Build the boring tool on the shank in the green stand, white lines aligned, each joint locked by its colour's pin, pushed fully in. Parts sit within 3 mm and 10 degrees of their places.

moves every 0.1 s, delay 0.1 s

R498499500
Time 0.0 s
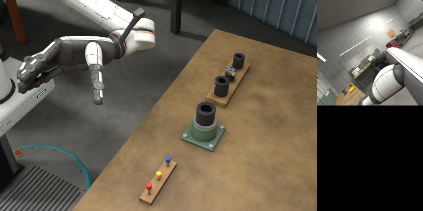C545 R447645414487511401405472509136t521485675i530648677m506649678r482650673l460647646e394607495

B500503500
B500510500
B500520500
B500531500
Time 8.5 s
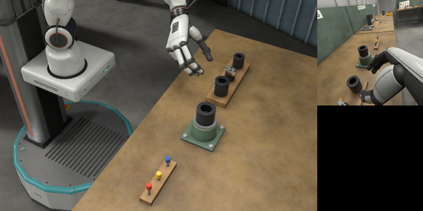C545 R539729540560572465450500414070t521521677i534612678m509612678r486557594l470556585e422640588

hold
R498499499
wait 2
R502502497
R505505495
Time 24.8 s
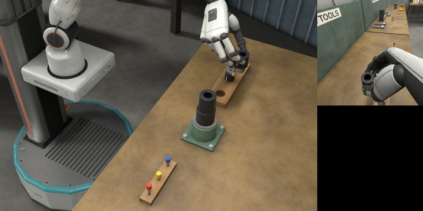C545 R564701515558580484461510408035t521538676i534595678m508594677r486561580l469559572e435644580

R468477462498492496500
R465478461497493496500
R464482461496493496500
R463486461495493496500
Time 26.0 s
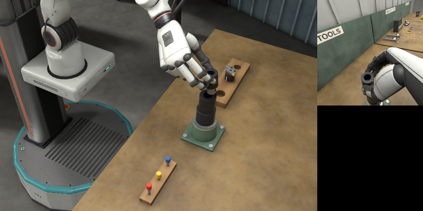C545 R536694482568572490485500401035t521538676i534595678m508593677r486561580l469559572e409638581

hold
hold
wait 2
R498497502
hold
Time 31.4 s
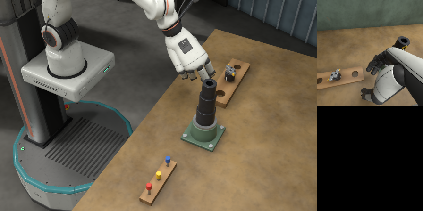C545 R537723526521587545556527421057t521527676i534605678m509605678r486557594l470556585e417639577

R523511510502483494500
R523511508502484492500
R522512506502485491500
R521513504502486491500
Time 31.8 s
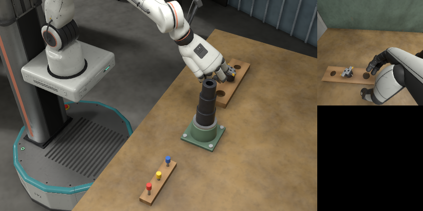C545 R546727531516585551574524437057t521527676i534605678m509605678r486557594l470556585e423642572

R520513502502487490500
R519513501502489489500
R518514501503490489500
R516514500503491489500
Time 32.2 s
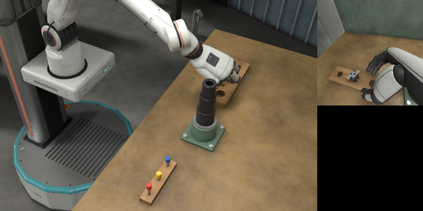C545 R555733533516581556588514455057t521527676i534605678m509605678r486557594l470556585e432646565

R513513499502492490500
R510510499502494492500
R507507499502497494500
R504505500502498496500
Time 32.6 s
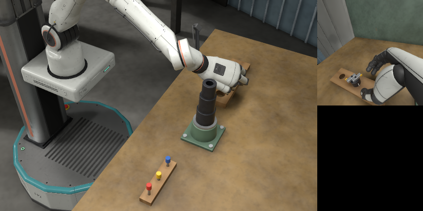C545 R562738533519577561595503468057t521527676i534605678m509605678r486557594l470556585e440652557

hold
hold
hold
R500502503
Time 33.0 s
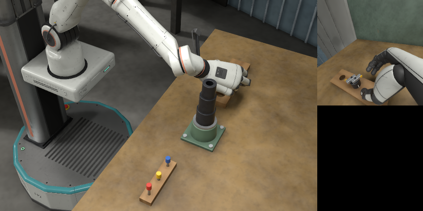C545 R562739533520575563595501469057t521527676i534605678m509605678r486557594l470556585e441653557

R502505508
R504510514
R505513518
R506513521
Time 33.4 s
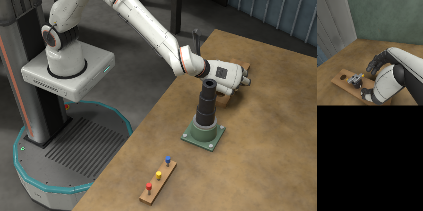C545 R564743537520575563595501469057t521527676i534605678m509605678r486557594l470556585e442653558

R505510520
R505507517
R503505514t501502500i500496500m500497500
R502502509t501508500i500491500m500491500
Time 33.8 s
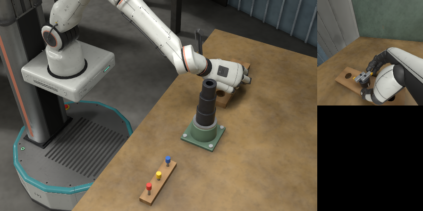C545 R566748545520575563595501469057t521527676i534605678m509605678r486557594l470556585e443653560

R501500505t500511500i500487500m500488500
Rt500511500i500487500m500488500
Rt500509501i500494500m500494500
Rt500499500i500498499m500499499
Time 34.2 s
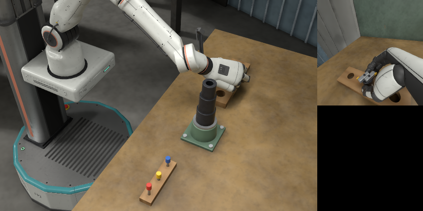C545 R567748547520575563595501469035t521537677i534593679m509594678r486557594l470556585e444653561

Rt501511496i499493497m500495497r500500498l500500498
Rt502523492i498487496m499488495r500500496l501500496
Rt503533489i498484495m499485494r500500496
Rt503531490r500500496l501501496
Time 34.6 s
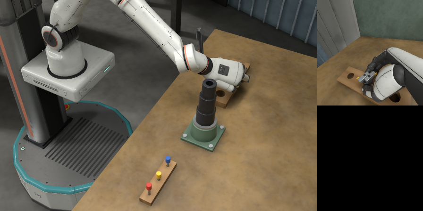C545 R567748547520575563595501469032t522538676i534591678m509592677r486557591l470556582e444653561

Rt503531490i497483495m499485494r500500496l501501496
Rr500500496
Rr500501496l500501497
R499499500r499501496l500501497
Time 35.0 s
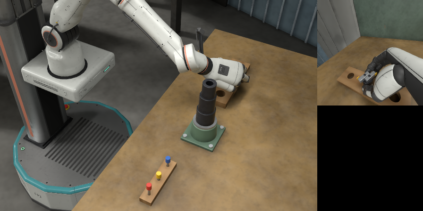C545 R567748547520575563595501469031t522539676i533591678m508592677r486557586l471557578e444653561

hold
R499498500r499501497l500501497
R499495500
R499490500499500500500
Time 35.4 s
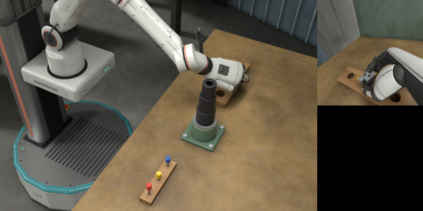C545 R567748547520575563595501469031t521539676i533591678m508591677r486558582l469558574e443653561

R498482499499501500500t503531490r500502498l500501499
R496472495498503501500
R493464489497505502500
R489458483497508503500
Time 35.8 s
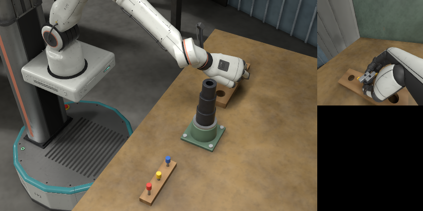C545 R566740546521577560594501466031t520539676i533591678m508591677r486560580l469559573e438649564

R485456477496511504500
R481455472497515505500
R479456470499519505500
R477456467501521503500
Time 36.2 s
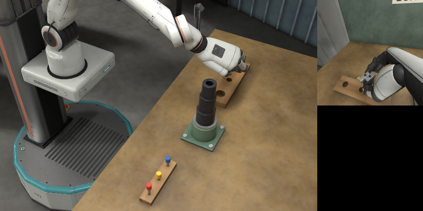C545 R560722535527581552585505447031t520539676i533591678m508591677r486560580l469560573e426643570

R476457465503522502500
R476457463504524501500
R478457462503524499500
R479458461502524497500
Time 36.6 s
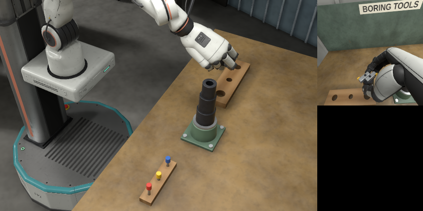C545 R552706521541579545565510424031t520539676i533591678m508591677r486560580l469560573e418640575

R480458458501524496500
R480462458499523496500
R480468459498521497500
R481476461496519497500
